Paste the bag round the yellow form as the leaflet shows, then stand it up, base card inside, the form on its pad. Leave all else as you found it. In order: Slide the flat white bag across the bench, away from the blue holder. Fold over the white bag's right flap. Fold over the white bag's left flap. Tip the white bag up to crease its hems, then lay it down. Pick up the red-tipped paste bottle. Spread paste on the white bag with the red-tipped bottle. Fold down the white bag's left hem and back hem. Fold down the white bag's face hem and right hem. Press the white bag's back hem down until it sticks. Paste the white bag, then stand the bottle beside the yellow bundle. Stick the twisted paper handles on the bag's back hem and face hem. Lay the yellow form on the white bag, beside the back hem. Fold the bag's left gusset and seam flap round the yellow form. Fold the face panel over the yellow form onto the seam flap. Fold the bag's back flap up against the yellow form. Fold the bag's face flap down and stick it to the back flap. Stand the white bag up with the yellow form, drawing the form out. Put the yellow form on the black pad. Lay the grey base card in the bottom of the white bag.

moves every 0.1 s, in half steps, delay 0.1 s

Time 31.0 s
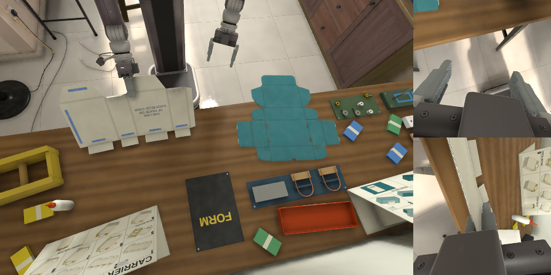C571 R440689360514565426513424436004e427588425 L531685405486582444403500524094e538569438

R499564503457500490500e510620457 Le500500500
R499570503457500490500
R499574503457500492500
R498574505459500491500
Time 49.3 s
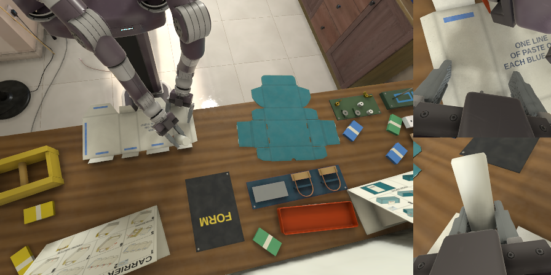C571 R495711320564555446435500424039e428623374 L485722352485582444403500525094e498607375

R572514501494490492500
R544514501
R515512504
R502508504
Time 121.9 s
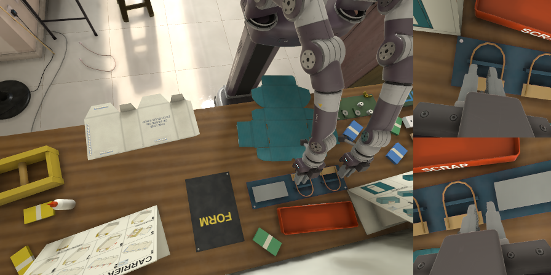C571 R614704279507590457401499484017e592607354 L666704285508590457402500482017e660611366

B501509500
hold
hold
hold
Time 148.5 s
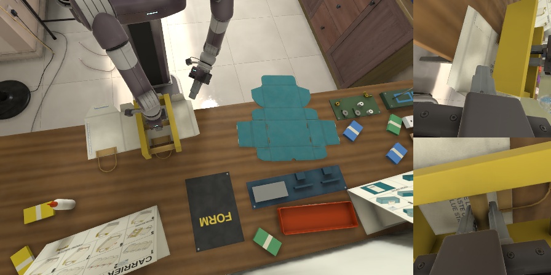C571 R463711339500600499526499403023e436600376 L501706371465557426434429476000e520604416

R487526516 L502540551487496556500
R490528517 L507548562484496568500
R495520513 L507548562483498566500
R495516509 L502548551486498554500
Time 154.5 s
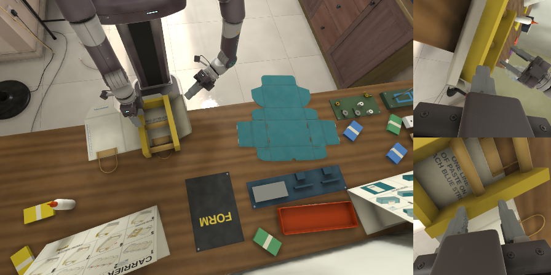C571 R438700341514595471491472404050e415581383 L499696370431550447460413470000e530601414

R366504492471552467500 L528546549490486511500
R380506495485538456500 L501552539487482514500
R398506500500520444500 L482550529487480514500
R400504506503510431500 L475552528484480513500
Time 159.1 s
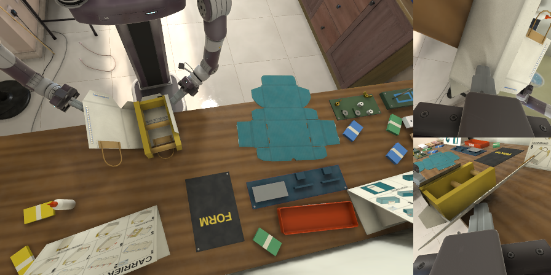C571 R403689345589526461460500408000e355603372 L478709367432550447460414469000e515612403

R576452500506490513500
R581456500504492514500
R581464502504494514500
R583474506506496513500
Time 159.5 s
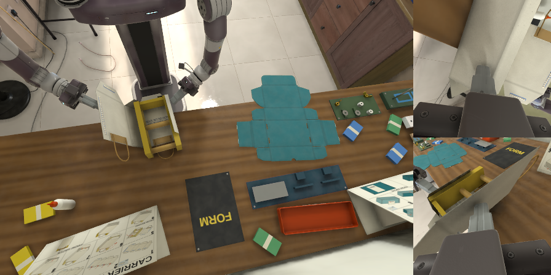C571 R420680345587536468466500406000e372588369 L478709367432550447460414469000e515612403

R586482509506498515500
R587490510505500517500
R585500511505500517500
R585508511506500519500
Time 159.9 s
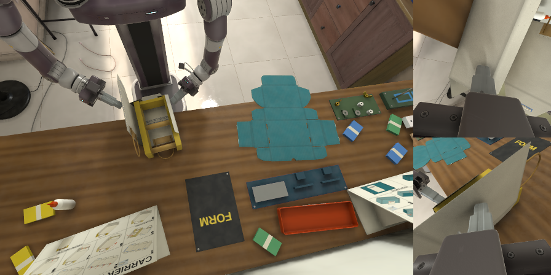C571 R439677346582549471467500406000e393580371 L479709367432550447460414469000e515612403

R584516512507500521500
R580524514507500521500
R577534513509504527500
R573542512512510532500
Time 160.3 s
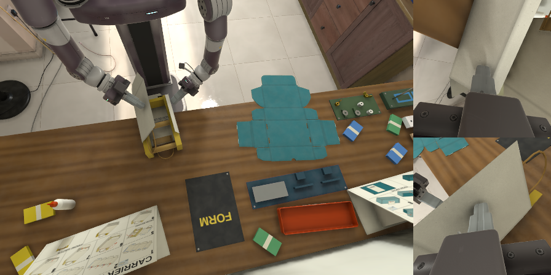C571 R457683348573563474467500406000e413577375 L479709367432550447460414469000e515611403

R565548514512512532500
R556554515513510531500
R540550513510508524500
R526542510507508517500
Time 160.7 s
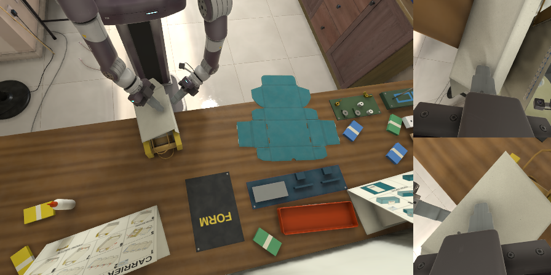C571 R471694350554581477460500408000e429581380 L479709367432550447460414469000e515611403

R517538510506506513500
R514536507505504511500
R509526505
R503516501
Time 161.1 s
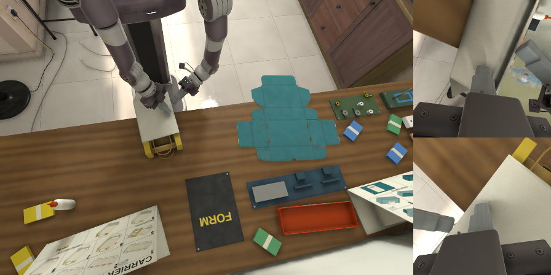C571 R475703352545587478456500410000e435587381 L479709367432550447460414469000e515611403

R498510501
R498512501
hold
hold
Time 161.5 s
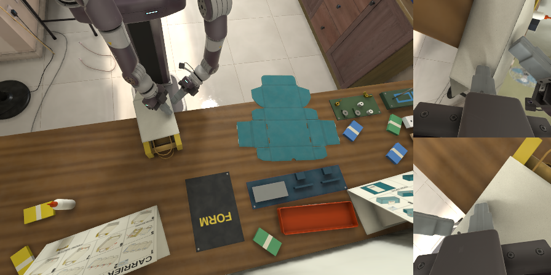C571 R475704352545586478456500410000e435588381 L479709367432550447460414469000e515612403

hold
hold
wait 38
R498488501500500500531 L519476518
R497464499e497490503 L536460537497500503500e538470538
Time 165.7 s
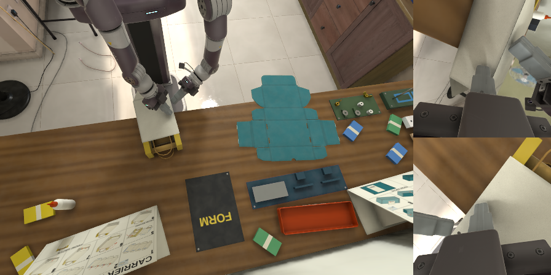C571 R475703352545586478456500410000e435587381 L479709368431550447460414469000e517610404

R496446495e487454510 L521478554485504522500
R489446490500504500500e487456501 L496506567472510540500
R476468460503524503500 L482524571463514551500
R462492432506546504500 L473536564463512551500
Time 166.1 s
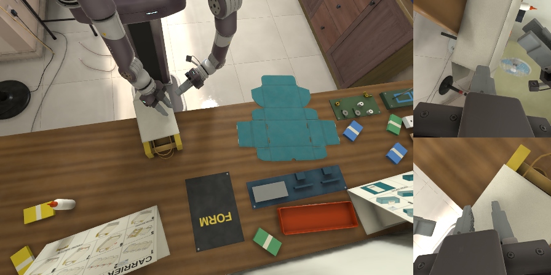C571 R474694349544587476453500412031e432578382 L482706380421527445478404484000e528627415

R454508418505554502500 L465538539477508534500
R450514419503552503500 L460534513
R456512432502544504500 L472520501
R464508448502534504500
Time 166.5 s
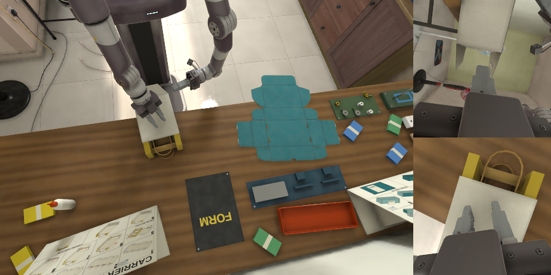C571 R464696332531589466424501436031e429582378 L476714386415503448498400498000e524644418

R474506455503530501500
R468508446503534503500
R455512430503544503500
R459510439500540504500
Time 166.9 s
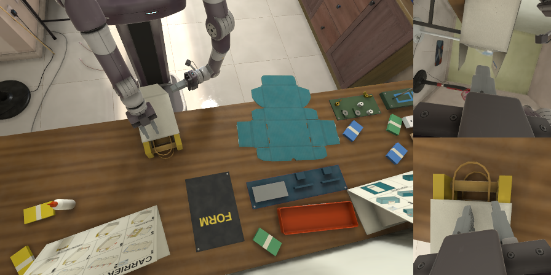C571 R458698321521590463410503457031e425591377 L476714387415503448497400498000e524644418

R473500468e488536512 L496498502e498500501
R493498494499504503500 Le497500499
hold
hold
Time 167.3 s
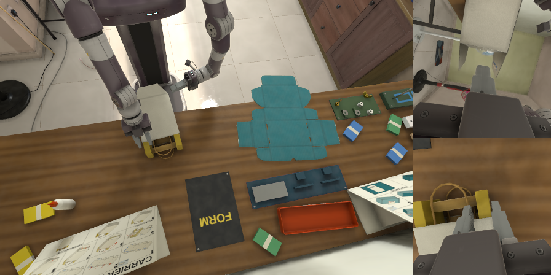C571 R453699315513591460405500469031e423595379 L475714387415504448497400498000e524644418

hold
hold
R496500502 L496500500
hold
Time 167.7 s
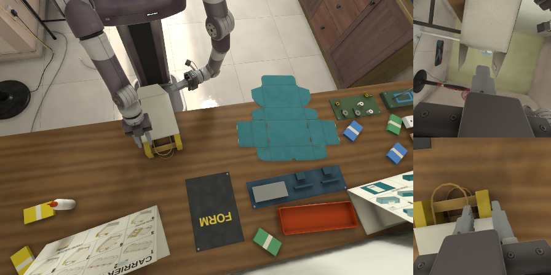C571 R454699315513591460405500469031e423595379 L475714386415504448497400498000e524644418

L496498502
hold
hold
R500518496 L498498501500500500540
R502536488499500498500 L498498501500500500540
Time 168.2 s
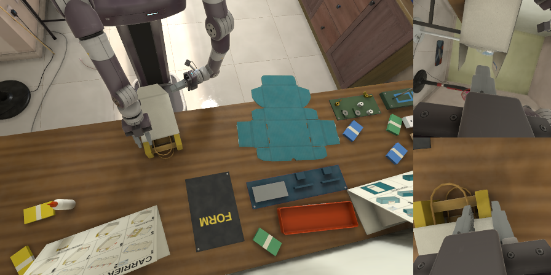C571 R454700314513591460405500469031e423597378 L475714386415504448497400498000e524644417

R502538484 L498500501500500500540
R503528486 L498500501500500500540
R502526490 L498498501500500500540
R501522493 L494498501499500498516
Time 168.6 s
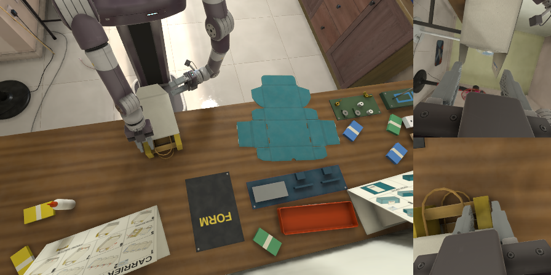C571 R454708311513591460405500469031e424605376 L475715386415504448497400498089e524644417

R500512496 L466500493
L438502483500498500500
L424502480
L423500479
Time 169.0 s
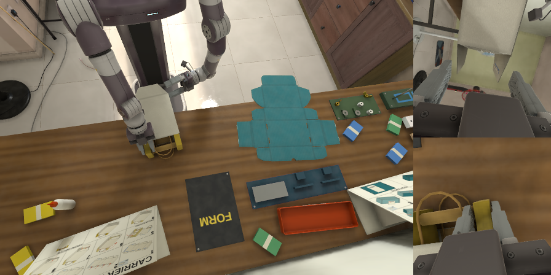C571 R455710310513591460405500469031e424607375 L466715384415504447497400498094e515644412

L423500479
L430500480
L457498490
L485498500
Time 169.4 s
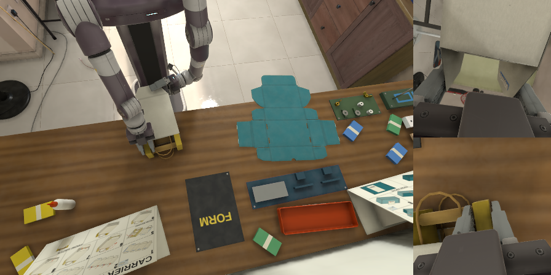C571 R455710310513590460405500469031e424607375 L450715379415503447497400498094e501645405

hold
hold
L500498500
hold
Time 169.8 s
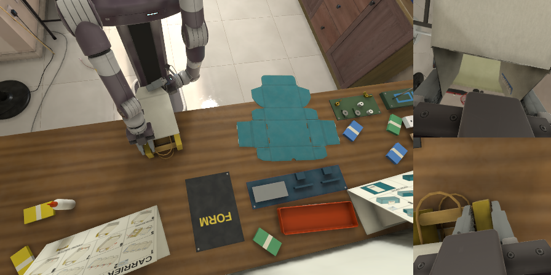C571 R455710310513590460405500469031e424607375 L450715379415503447497400498094e501645405

R498498501
R498496501 L500498500
hold
hold
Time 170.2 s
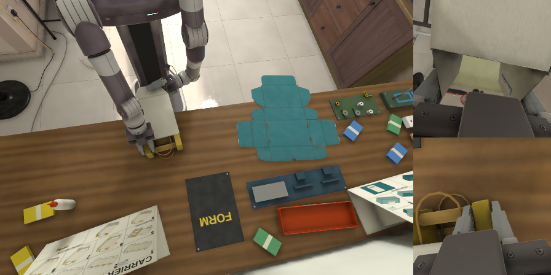C571 R455710310513591460405500469031e424606375 L450715378415503447497400498094e501644405

L498498501
hold
R501498502500502500469
hold
R499498503
hold
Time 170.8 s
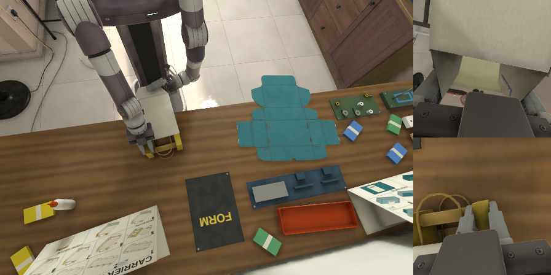C571 R455710310513590459405500470024e424607375 L450715378415503447497400498094e501644405

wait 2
L500490504494502496500
L498480505487502490500
L498476501478500485500
L497480497471502482500
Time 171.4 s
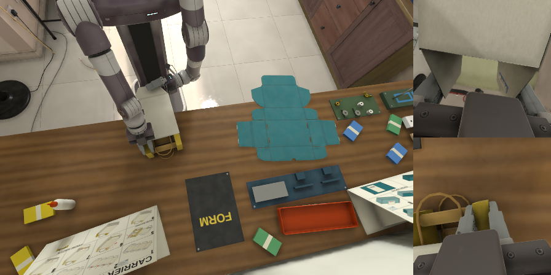C571 R455710310513590459405500470024e424607375 L450712379415504448492400505094e501641405

L500488489468502481500
L501496482468502481500
L501500487480500489500
hold
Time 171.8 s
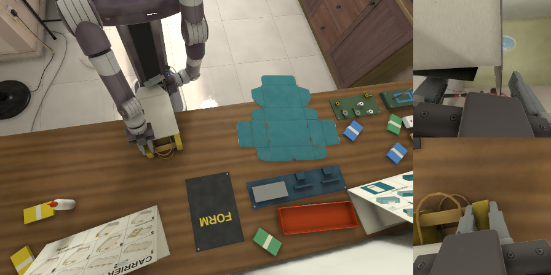C571 R455710310513590459405500470024e424607375 L450710376415504448480406526094e500640404

hold
hold
L500500500499500498460
L503510497499500498460
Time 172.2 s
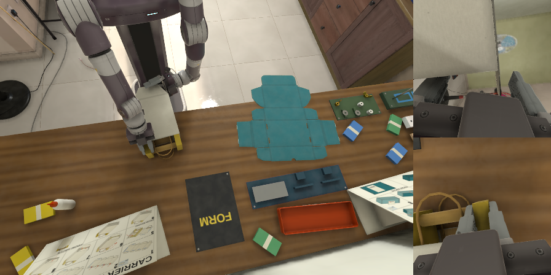C571 R455710310513590459405500470024e424607375 L450711376415504448479406527089e500640404

L505522496500500500460
L505528496500500500468
L506528493
L506532493
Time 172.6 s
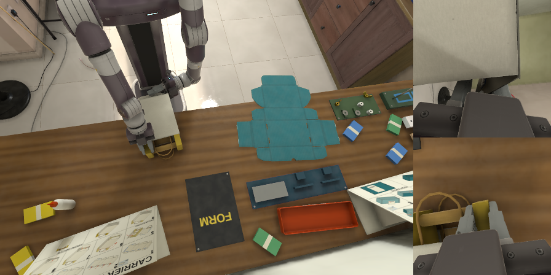C571 R455710310513590459405500470024e424607375 L451714375414502449480406529026e501645405

L506538493
L506534493
L505520496513494499500
L503518497541492515500
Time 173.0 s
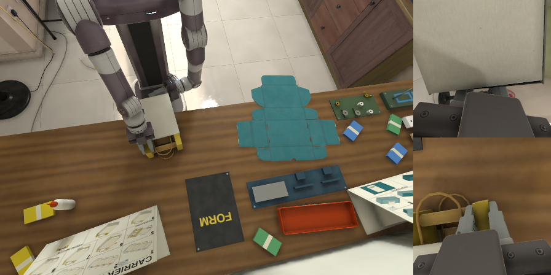C571 R455709310513590458405500470024e424607375 L451718374413500450482407532025e501649406

L504518494565492531500
L502506490559494531500
L499500498534498518500
L498496501511498506500
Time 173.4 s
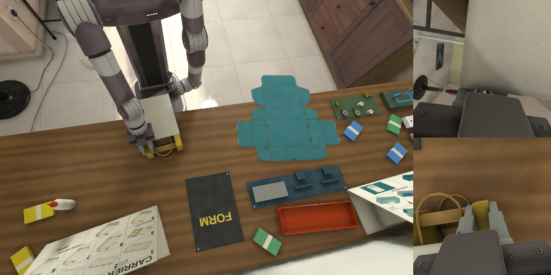C571 R455710309513590459404500470024e424607375 L452721373415503448500400494022e501650405

hold
hold
R499498503500500500500 L499498503500500500500
hold
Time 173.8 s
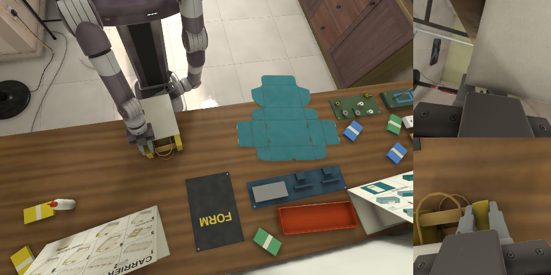C571 R455710309513590459404500470024e424607375 L452720373415503448501400492022e501650405

hold
hold
hold
L500500500489500494500
L500500500484500489500
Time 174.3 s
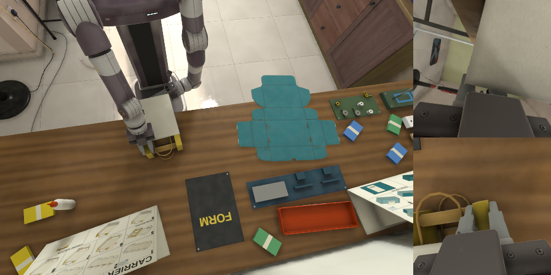C571 R455710310513590459405500470024e424607375 L452720373415503448500400495022e501650405

L499498498502500499500
L499498494521500513500
L502498488522498515500
L503496488515498509500
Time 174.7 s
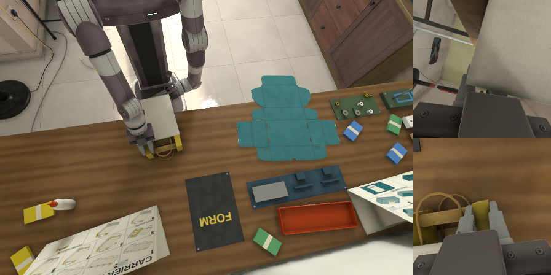C571 R455710309512590459404500471024e424607375 L452720372415503448504401487022e501650404

L504496489
hold
hold
hold
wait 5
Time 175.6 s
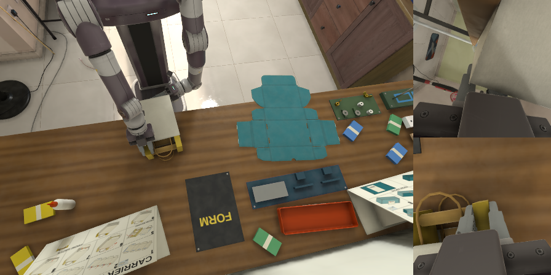C571 R455710308512590458404500471024e424608375 L452720372414504449505401484022e501650404

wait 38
L501490502
L498480512497498499500
L495474518495498498500
L492478523
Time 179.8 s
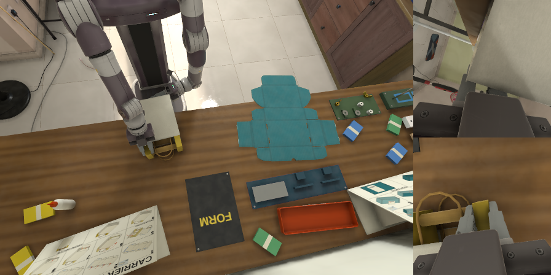C571 R455710309512590458404500471024e424607375 L452718373415504448505401485022e502647404

L496488515497500499500
hold
hold
hold
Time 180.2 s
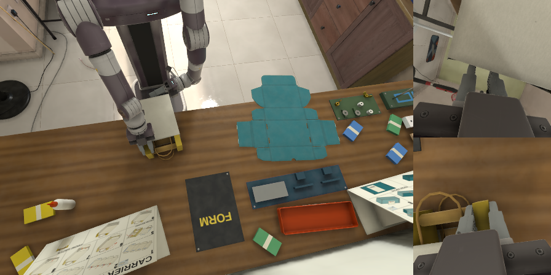C571 R455710309513590458404500470024e424607375 L451716376415503448504401487022e502645404

hold
L499498503
hold
L499498503
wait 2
L501494497503500497500
L501490493504500494500
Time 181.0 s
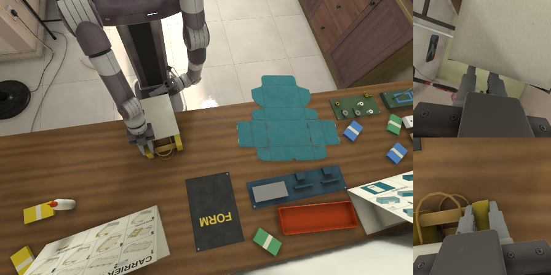C571 R455710309513590459405500470024e424607375 L451716376415504448504401486022e502644403

L502488490505500491500
R498498501 L500488489504500494500
R492498491500492500500 L493492483503500497500
R485498476500486500500 L484496472501498497500
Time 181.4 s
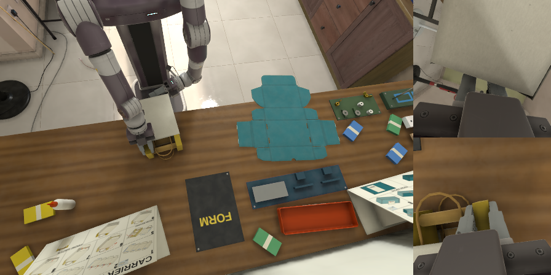C571 R455710309513590459405500470024e424607374 L452714373415510448499401483022e501639401

R476498465502488499500 L476498460
R472496460 L471498454500498500500
R468496455 L469500448
R466496451500498500500 L467498444500496500500
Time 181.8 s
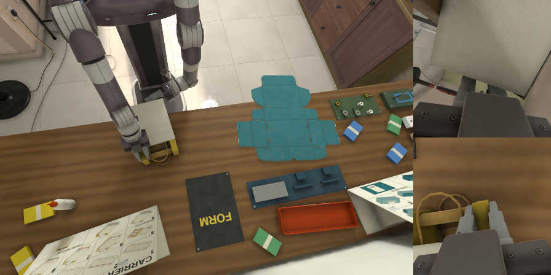C571 R450710300515590459406500465024e420609368 L446714364416511447499402483022e493639397

R469496454500502500500 L469498448
R474496461500504500500 L472496455
R479496472500504500500 L479498467
R487496484 L488498481
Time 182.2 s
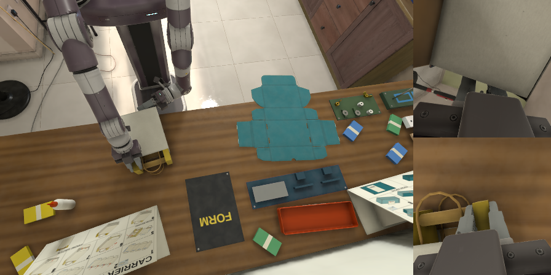C571 R443710290514590459406500467024e417614364 L439713354416510446499402483022e487639395

R493496494 L495498493500498500500
hold
hold
hold
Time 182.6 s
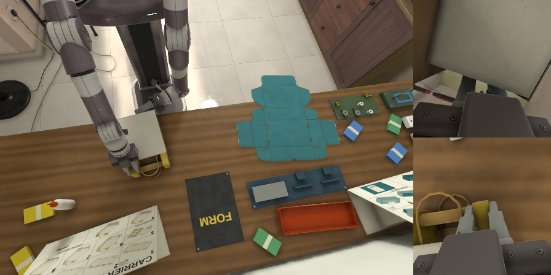C571 R442710288514590459405500468024e416614364 L438713352417510445499402483022e486639395

R501478502495500498500 L524482525500500500512
R502460499487500495500 L549464549
R506442493479500492500 L565450550499502498500
R506434493476500491500 L573442538499506494500
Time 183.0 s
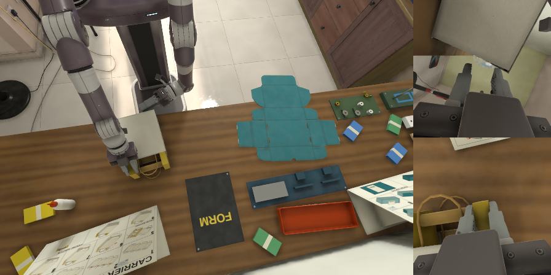C571 R443704287517584449405499468024e416608366 L447707359417511445498402482034e495632396

R506428489474500490500e487474532 L580434520501510491500
R508428488471500488500 L587426506500512489500
R511432491471500488500 L590420503501514487500
R515436494471500488500 L590420501501514487500
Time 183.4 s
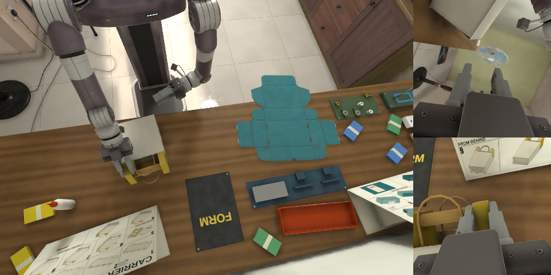C571 R443689283524567430405499467024e413603372 L467692361415519452488402482034e512613399

R516448497477498488500 L577434502500512489500
R507460497483500492500 L564446501501510491500
R500468496486502493500 L555452500501510493500
R499468494483500492500 L559446501501510491500
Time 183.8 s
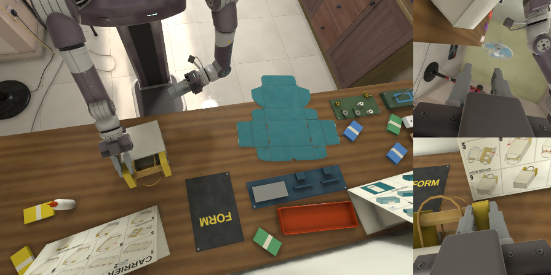C571 R445680281527552419405499468024e413601375 L482680361413526458479404483034e520599403

R503460492478500490500 L577432502502512488500
R503456492476500489500 L590422503501514487500
R504458494474498490500 L596420500501514487500
R503462492474498490500 L598420499501514487500
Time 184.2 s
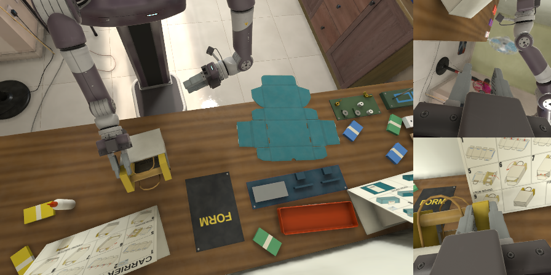C571 R446672279530533410405499468024e412603376 L501664361413535466469406485034e526586409

R502466490473500488500 L596420500503514486500
R502470490473500488500 L596418500502514484500
R502474490473500488500 L596418500500512485500
R499478498473500488500 L577434502502510488500
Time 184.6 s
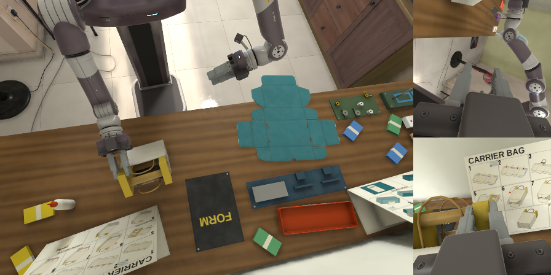C571 R447666276532509406405499468024e412610375 L522647360415545474457411487034e532580414

R497482512474498490500 L537466504
R488486529471498488500
R479490548471500488500
R478494551476500491500e488546533 L496498502e501502497
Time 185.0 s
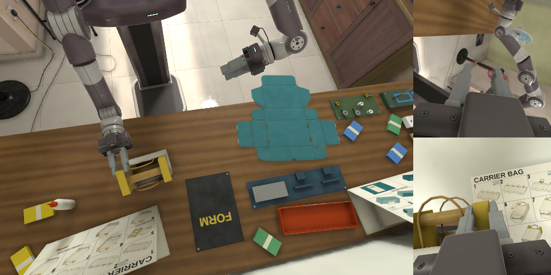C571 R445663281532486406405500468024e412618377 L527643360415547476455412487034e533579414

R488496529
hold
R498496501499500498500
hold
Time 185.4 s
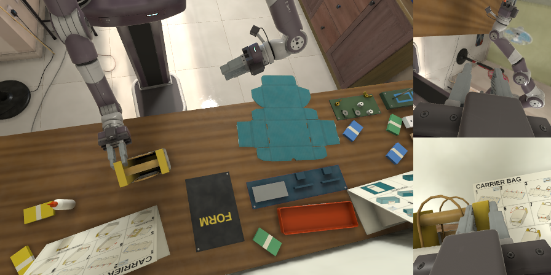C571 R444663285532481407405499467024e410621381 L527643360415547476455412487034e533580414

hold
hold
R499494503498502496500
L497496503
R498496501
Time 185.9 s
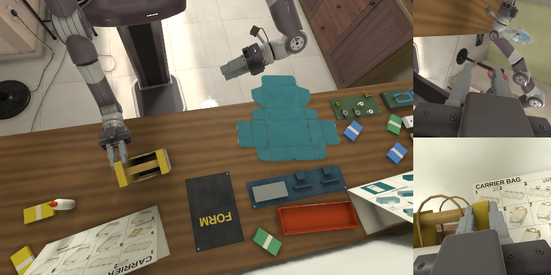C571 R444663285531480407405499468024e411622381 L527643360415547476455412487034e533579414

hold
hold
hold
R490496526489500494500
R480496550478500490500
